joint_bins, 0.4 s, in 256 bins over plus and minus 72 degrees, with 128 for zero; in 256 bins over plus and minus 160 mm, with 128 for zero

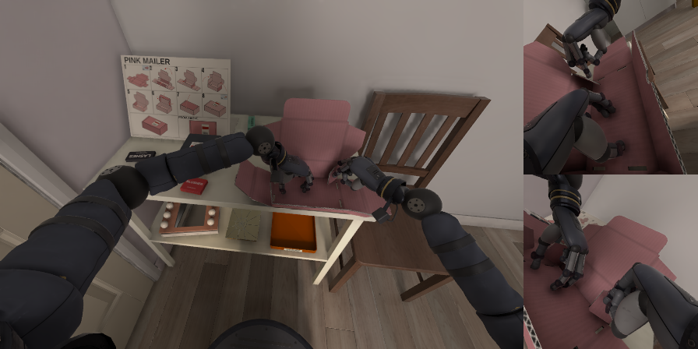R joints 15 43 -19 108 75 -29 -25, 575 -177 814, 48 45 -75, 60 46 66, 0, tips 21 44 80, 17 47 124, 6 44 74, -10 40 66, -22 38 60. L joints 68 20 -75 88 75 -59 -10, 536 -51 777, 1 0 -100, -31 95 -1, 50, tips 15 -14 124, 24 -80 125, 6 -79 125, -10 -40 66, -21 -39 59. Torso joints 561. Base. Head 6 47. Camera 126 9 1272, 68 7 -73, 10 -99 0

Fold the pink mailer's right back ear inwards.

135 117 124 122 108 129 136 0 128 128 128 128 128 128 128 128 128 128 128 128 128 128 128 128 128 128 128 128 128 128 149 128 128 128 128 128 128 128 128 128 128 128 128 128 128 128 128 128 128 128 128 128
